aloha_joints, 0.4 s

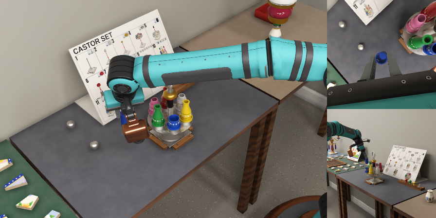R joints -56 9 93 -21 69 -108, 534 556 186, 37 -6 -93, -17 -99 0, 28. Camera -358 830 1009, 68 -31 -66, -43 -90 -2
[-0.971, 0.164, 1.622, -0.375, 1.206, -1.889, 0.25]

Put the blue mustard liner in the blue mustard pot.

[-0.932, -0.036, 1.822, -0.367, 1.199, -1.927, 0.21]
